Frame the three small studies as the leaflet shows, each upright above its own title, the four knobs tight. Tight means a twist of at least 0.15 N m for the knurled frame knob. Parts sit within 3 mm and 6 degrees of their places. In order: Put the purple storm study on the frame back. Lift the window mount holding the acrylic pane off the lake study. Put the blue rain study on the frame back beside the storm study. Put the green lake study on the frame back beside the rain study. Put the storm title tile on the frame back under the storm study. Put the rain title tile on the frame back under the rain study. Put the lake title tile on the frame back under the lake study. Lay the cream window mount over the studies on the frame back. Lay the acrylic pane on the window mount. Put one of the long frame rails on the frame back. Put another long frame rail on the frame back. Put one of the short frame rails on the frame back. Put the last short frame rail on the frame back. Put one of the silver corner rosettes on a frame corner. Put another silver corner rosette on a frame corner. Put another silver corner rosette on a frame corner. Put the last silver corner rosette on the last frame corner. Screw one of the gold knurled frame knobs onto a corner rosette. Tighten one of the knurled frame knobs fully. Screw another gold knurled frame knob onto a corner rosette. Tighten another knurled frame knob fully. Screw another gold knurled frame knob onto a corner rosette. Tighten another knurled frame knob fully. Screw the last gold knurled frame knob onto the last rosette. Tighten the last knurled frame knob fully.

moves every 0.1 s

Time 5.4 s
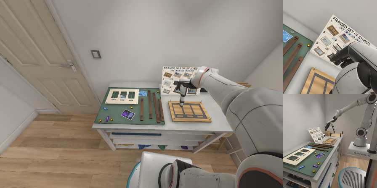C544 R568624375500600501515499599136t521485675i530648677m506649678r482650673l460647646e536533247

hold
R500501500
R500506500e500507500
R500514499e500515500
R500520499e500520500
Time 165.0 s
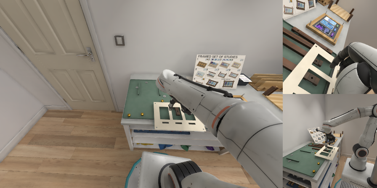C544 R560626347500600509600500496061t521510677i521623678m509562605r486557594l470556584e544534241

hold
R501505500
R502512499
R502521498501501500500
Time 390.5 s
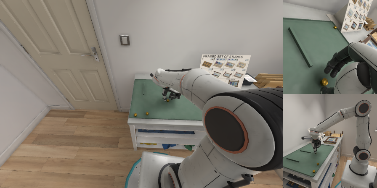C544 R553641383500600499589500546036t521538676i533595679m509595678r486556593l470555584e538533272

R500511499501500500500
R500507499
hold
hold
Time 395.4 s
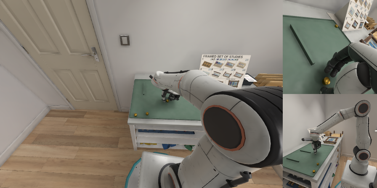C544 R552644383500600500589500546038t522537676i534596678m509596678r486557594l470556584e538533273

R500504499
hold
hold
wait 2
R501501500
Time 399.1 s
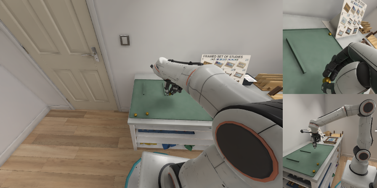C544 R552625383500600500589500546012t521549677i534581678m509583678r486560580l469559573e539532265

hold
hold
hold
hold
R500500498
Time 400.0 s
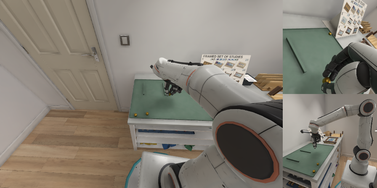C544 R552625383500600500589500546013t521548677i534581678m509583679r486561580l469559572e539532265

B502484500
R502499500 B504469500
Rt501511497 B505459500
Rt500510497 B506460500
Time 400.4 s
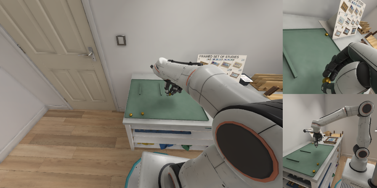C544 R553625383500600500589500546012t521548677i534581678m509583679r486561580l469559572e540532265

B504472500
B502488500
hold
hold
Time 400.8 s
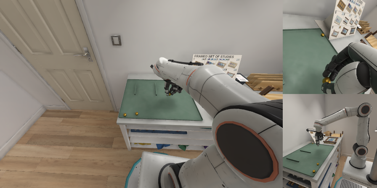C544 R552625383499600500589500546012t521548677i534581678m509583679r486561580l469559572e539532265

hold
hold
R507499496500497500500
R516499492500492500500
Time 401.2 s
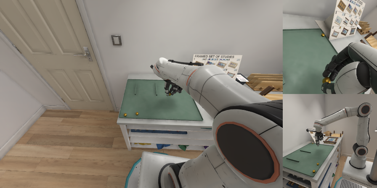C544 R553625382500600500588500548012t521548677i534581678m509583679r486561580l469559572e540532264

R529499486500485500500
R538499482500481501500t501512497m499493497
R540498481501480501500t501513496i499495498
R538498482501481500500t501514496m500492496
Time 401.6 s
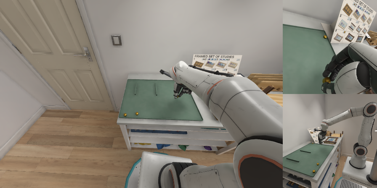C544 R565625377499600499575501566012t521548677i534581678m509583679r486561580l469559572e540532252

R536498482501482500500
R533499484501484500500
R530499486501486499500
R528499487501487499500
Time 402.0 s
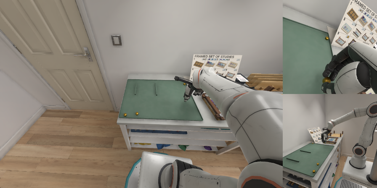C544 R581625369499600500553501585012t521549677i534581678m509583678r486561580l469559572e536533246

R527499487500487500500
R527499487500487500500
R526499487500487499500
R527500487500487499500
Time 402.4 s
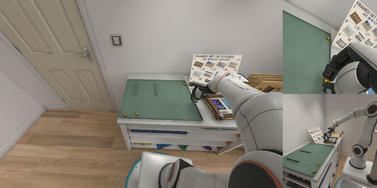C544 R592625364499600500535500594012t521549677i534581678m509583678r486561580l469559572e533533248

R527500488500487500500
R528500487500486500500
R531500485500484500500
R535499483500482500500
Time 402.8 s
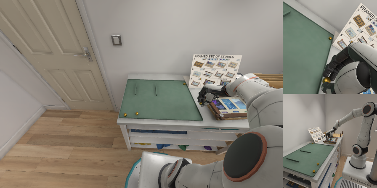C544 R605625359500600501514499599012t521549677i534581678m509583678r486561580l469559572e536532255

R538500482500481500500
R544500480499478500500
R549501477499475500500
R548501477499475501500
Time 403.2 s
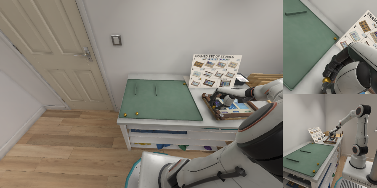C544 R623624350500600501481499598012t521549677i534581678m509583678r486561580l469559572e551533265

R544501479499477501500
R533501484498483500500
R521501490498489500500
R510500495498494500500
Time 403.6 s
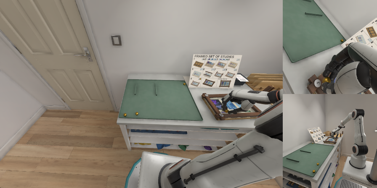C544 R638624343500600502455499590012t521549677i534581678m509583678r486561580l469559572e567537272

hold
Rt500511497i499496499m499493497
Rt500509497i499497499m499494497
hold
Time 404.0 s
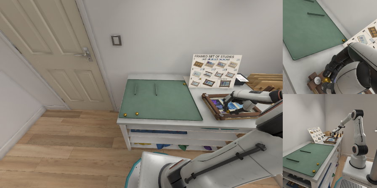C544 R638624343500600500454500589012t521549677i534582678m509583678r486561580l469559572e569538272

Rm500494498
hold
R498499500
hold
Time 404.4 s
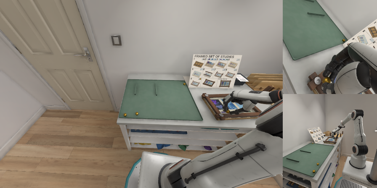C544 R638624343500600500454500589012t521548677i534582678m509583679r486561580l469559572e568538272

R498499500
hold
hold
R498502499
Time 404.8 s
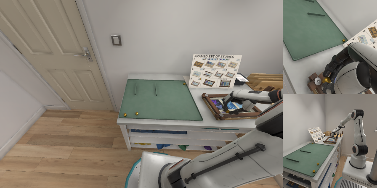C544 R638625343500600500454500589012t521548677i534582678m509583679r486561580l469559572e568538272

R496505498
R493509498
R492510498
R493509497500499500500
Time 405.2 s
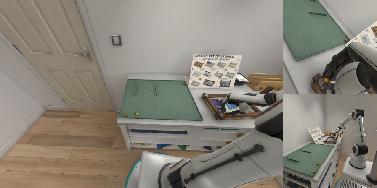C544 R635629342500600500454500589012t521548677i534582678m509583679r486561580l469559572e567537272

R495506498
R497503499
hold
hold
R500500499t500511497i500496499m500493497
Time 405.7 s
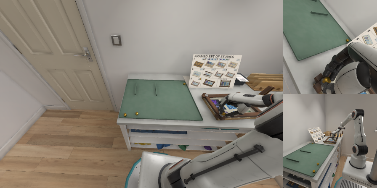C544 R634630342500600500453500588012t521548677i534582678m509583679r486561580l469559572e567537272

R500502499t500513497i499495499
R499503500m499492496
R499502500i499495498
R499502500
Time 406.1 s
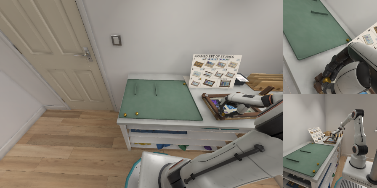C544 R634631342500600500453500588012t521548677i534581678m508582678r486561580l469559572e567537272

R500502499
hold
hold
hold
hold
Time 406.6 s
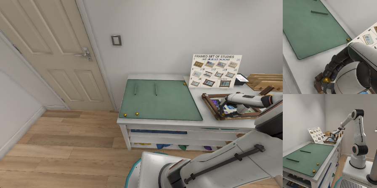C544 R635632342500600500453500588012t521548677i534581678m508582678r486561580l469559572e567537272

R499500500i499496499m500494498
R499501500500503500500t500511497i499497499
R499501500500520500500
R499500499500538499500t500512497i499496499
